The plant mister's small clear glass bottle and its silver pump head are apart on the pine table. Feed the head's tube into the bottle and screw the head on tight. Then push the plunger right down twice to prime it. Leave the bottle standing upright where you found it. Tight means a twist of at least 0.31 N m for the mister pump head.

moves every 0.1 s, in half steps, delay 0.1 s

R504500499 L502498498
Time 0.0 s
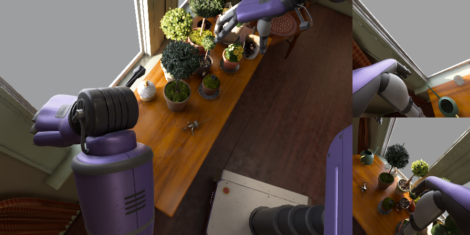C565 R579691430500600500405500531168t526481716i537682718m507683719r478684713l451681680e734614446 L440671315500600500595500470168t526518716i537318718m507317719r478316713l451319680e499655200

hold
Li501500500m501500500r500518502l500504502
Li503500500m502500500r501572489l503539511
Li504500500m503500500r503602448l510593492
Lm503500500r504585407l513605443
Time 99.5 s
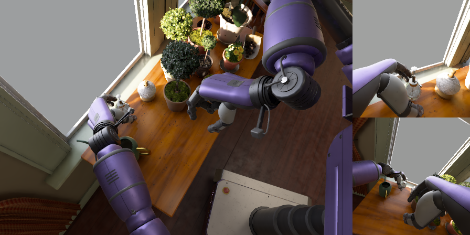C565 R534687335486598486428500569025t526546717i537621720m501574627r480570616l461568605e602610436 L447758380536582545579499438114t526488717i541348719m511348719r483429614l462430603e514687222

hold
hold
L503492495
L500484490
L493474484e504482521
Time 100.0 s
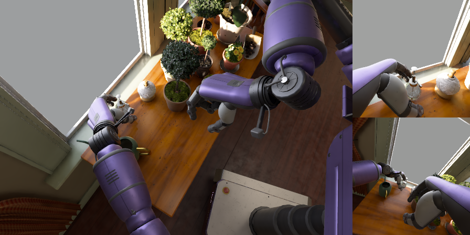C565 R534687335486598486428500569025t526546717i537621720m501574627r480570616l461568605e602610436 L447758380536582545579499438114t526488717i541348719m511348719r483430615l463431604e514687222

L488462479e495468513
L485450476e492458509
L481444472e492460509
L480440469e498472510
L480442469e501478513
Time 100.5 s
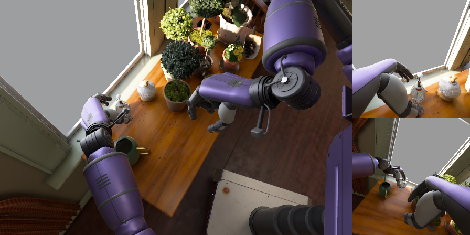C565 R534687335486598486428500569025t526546717i537621720m501574627r480570616l461568605e602610436 L442747375535582546579500439114t526488717i541348719m511348719r483430616l463431604e508679215

L482442470e501480515
L481442472e503480515
L483442472
L483444474
L485452474
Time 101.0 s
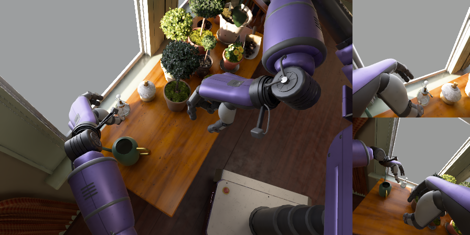C565 R534687335486598486428500569025t526546717i537621720m501574627r480570616l461568605e602610436 L437733367535582546579500439114t526488717i541348719m511348719r483430616l463431604e504671208

L490464481
L494474489
L501486494
L503494496
hold
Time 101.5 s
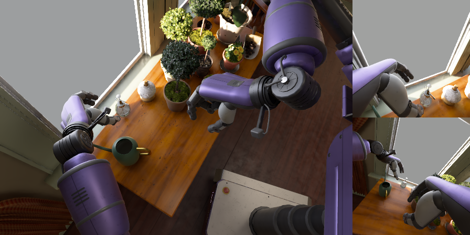C565 R534687335486598486428500569025t526546717i537621720m501574627r480570616l461568605e602610436 L434726364536582545579499439114t526488717i541348719m511348719r483430616l463431604e502668206

hold
hold
hold
hold
hold
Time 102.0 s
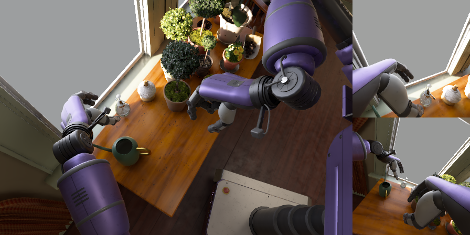C565 R534687335486598486428500569025t526546717i537621720m501574627r480570616l461568605e602610436 L434726364536582545579499438114t526488717i541348719m511348719r483430616l463431604e502668206

hold
hold
hold
hold
hold
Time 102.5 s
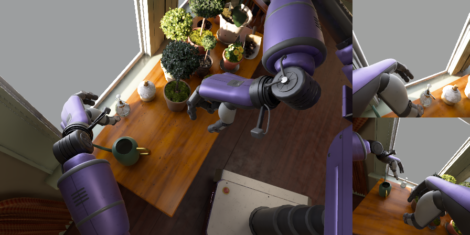C565 R534687335486598486428500569025t526546717i537621720m501574627r480570616l461568605e602610436 L434726364536582545579499438114t526488717i541348719m511348719r483430616l463431604e502668206

hold
hold
hold
hold
hold
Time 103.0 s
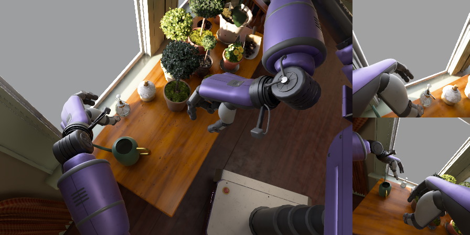C565 R534687335486598486428500569025t526546717i537621720m501574627r480570616l461568605e602610436 L434726364536582545579499438114t526488717i541348719m511348719r483430616l463431604e502668206

hold
hold
hold
hold
hold
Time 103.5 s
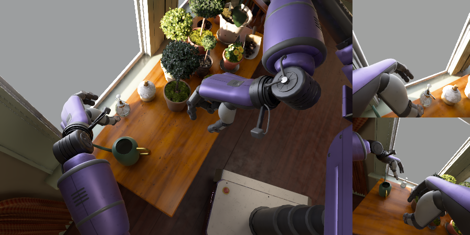C565 R534687335486598486428500569025t526546717i537621720m501574627r480570616l461568605e602610436 L434726364536582545579499438114t526488717i541348719m511348719r483430616l463431604e502668206

hold
hold
hold
hold
hold
